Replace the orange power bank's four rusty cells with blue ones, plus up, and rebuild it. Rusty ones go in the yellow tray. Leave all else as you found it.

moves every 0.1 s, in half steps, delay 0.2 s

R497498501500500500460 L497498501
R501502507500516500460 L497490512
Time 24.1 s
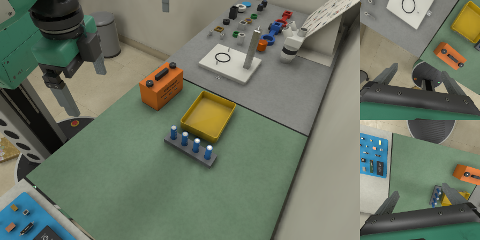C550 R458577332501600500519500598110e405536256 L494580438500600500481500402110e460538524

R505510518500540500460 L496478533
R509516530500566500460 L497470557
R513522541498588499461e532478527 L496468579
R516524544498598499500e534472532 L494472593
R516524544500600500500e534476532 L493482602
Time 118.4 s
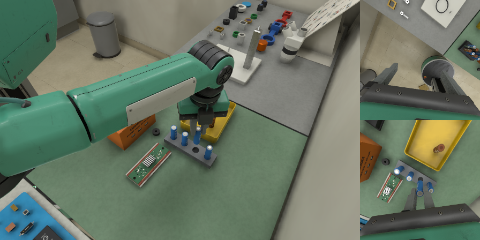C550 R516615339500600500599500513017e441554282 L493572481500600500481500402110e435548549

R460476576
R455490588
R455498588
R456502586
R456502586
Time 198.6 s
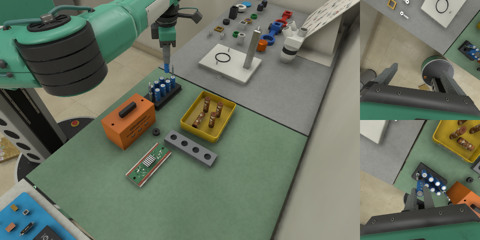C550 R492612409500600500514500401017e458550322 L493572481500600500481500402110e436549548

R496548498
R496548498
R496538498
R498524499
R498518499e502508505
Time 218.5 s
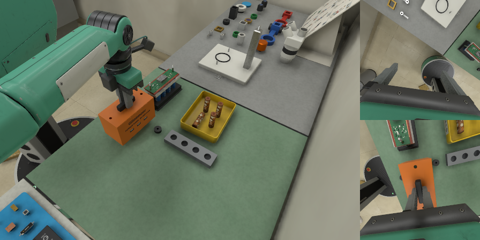C550 R466612359500600500580500440013e432552272 L493572481500600500481500402110e436548548

R522426540
R533440560
R543458577
R546474585
R549480589
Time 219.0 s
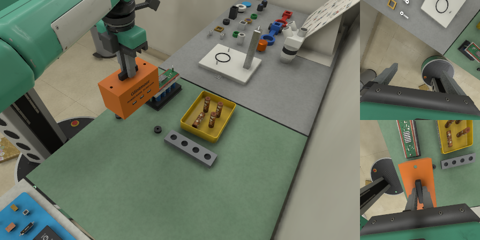C550 R471591368500600500580501440013e437540281 L493572481500600500481500402110e436548548

R547486588
R545500583
R540516574
R525530548e523510553
R511536520
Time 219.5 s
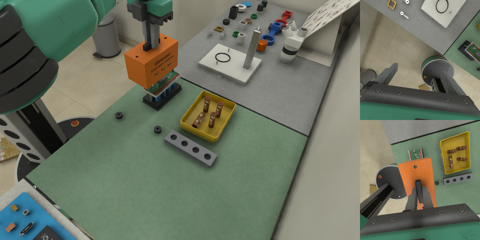C550 R485587392499600500580501440013e450538305 L493572481500600500481500402110e436548548

R503524503
hold
hold
hold
R496514498
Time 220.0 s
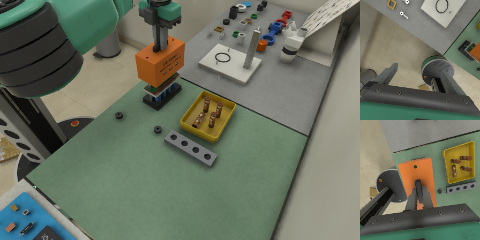C550 R489593399500600500580500440013e453540312 L493572481500600500481500402110e436548548

R497532497
R497538497
R496534498
R496530498
R498522499498500499500
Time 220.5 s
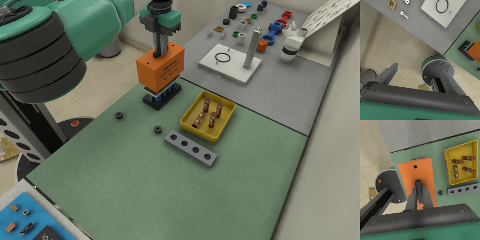C550 R489599399500600500580500440013e454543312 L493572481500600500481500402110e436548548

R498510499
hold
hold
hold
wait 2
R497496497
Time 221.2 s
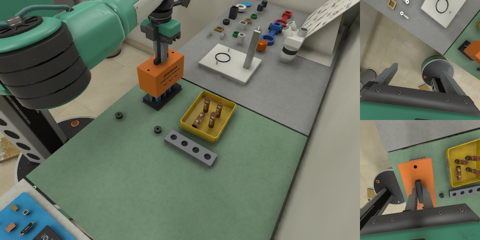C550 R489605399500600499580500440013e455546312 L493572481500600500481500402110e436548548

hold
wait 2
R498514499
R498528499
R496532498
R496530498
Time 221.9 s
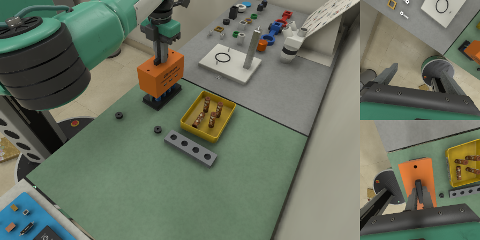C550 R489606399500600499580500440013e455546312 L493572481500600500481500402110e436548548

R496528498
R498520499
R498508499
hold
hold
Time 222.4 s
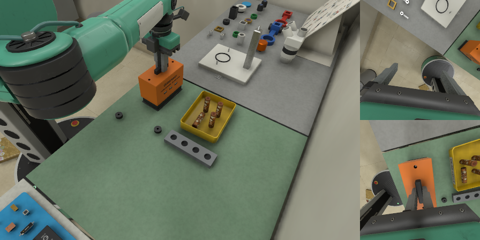C550 R489614399500600499580500440013e456551312 L493572481500600500481500402110e436548548

R496500498
R498502499
R498506499
R496510498
R496508498
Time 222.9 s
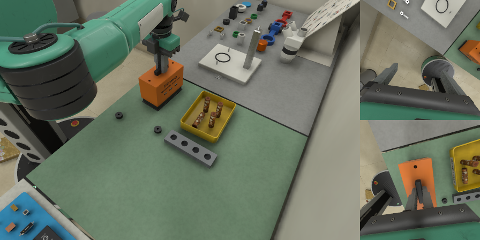C550 R489615399500600499580500440013e456551312 L493572481500600500481500402110e436548548

hold
hold
hold
R499512497
R499524497
R498518499
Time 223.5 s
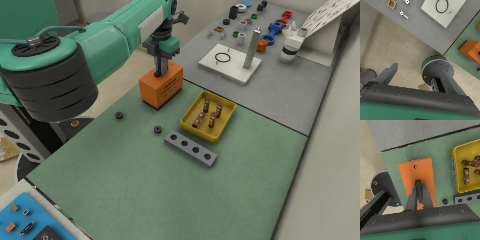C550 R489617399500600499580500440013e456552312 L493572481500600500481500402110e436548548

hold
hold
hold
R498504499500500500517
L498498499
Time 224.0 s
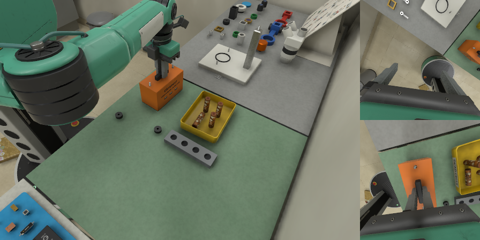C550 R489620399500600500580500440013e456554312 L493572481500600500481500402110e436548548

hold
hold
R497486497
R498464495500496500500
R497452488500488500504
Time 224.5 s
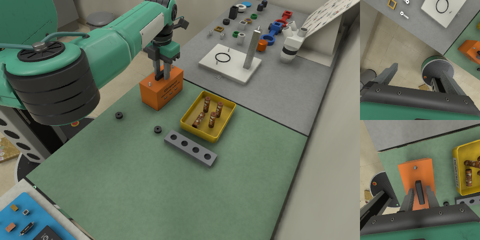C550 R489621399500600499580500440030e456554312 L493572481500600500481500402110e436548548

R497452477500478500500
R495464461502462501500
R496480444502444501500
R495500426500428500500
R495516415500416500500
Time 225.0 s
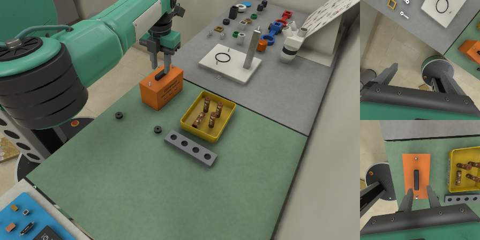C550 R489610393500600500592500461034e454550307 L493572482500600500481500402110e436548548

R494528408502410501500e468524429
R493532405502406501500e463526429
R494536414500414500500e465530439
R494546430500428500500e471530452
R494552447500446500500
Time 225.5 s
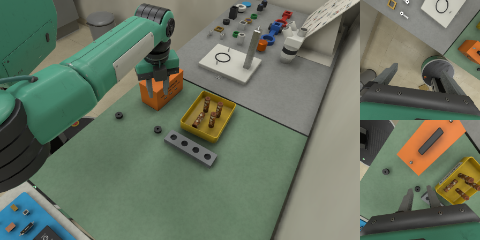C550 R488617369500600500591500541034e445555288 L493572481500600500481500402110e436548548

R497560462500460500500
R498558475500476500500
R497550488500488500500
R498532495
hold
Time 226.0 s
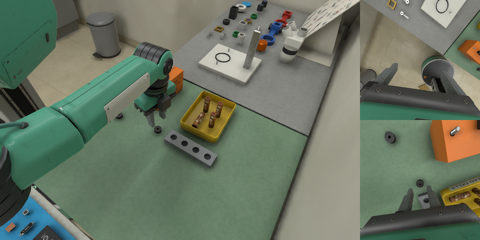C550 R487632357500600500568500573034e439564278 L493572481500600500481500402110e436548549

R498500499
hold
hold
R497516501
R497532501
R498538499
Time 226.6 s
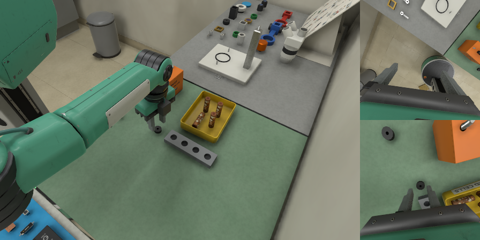C550 R487635357500600500568500574034e439566278 L493572481500600500481500402110e436548549

R498532499
R498518499
hold
hold
R496498498500500500480
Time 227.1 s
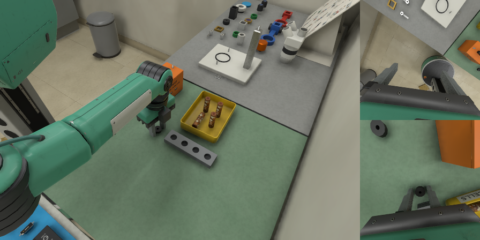C550 R487643357500600500568500574034e440571279 L493572481500600500481500402110e436548549

hold
R498498499
hold
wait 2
R498474499
R498446499
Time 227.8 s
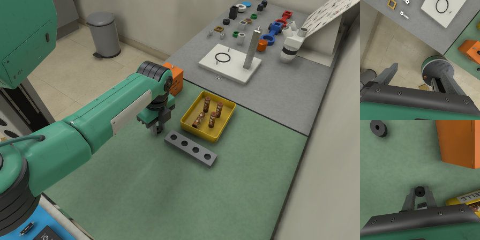C550 R487643358500600500568500574024e440571279 L493572481500600500481500402110e436548549

R500426504500496500500
R501418513500488500500e507454509
R504422530500474500500
R509432550500460500500
R514446574500442500500
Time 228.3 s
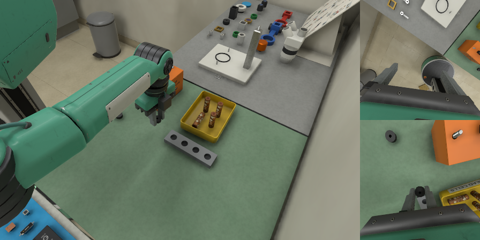C550 R488629359500600500564500577024e440563279 L493572481500600500481500402110e436548549

R517458590500428500500
R519468598500422500500
R520470600503420499500
R518472599503418499500
R517474597503420499500
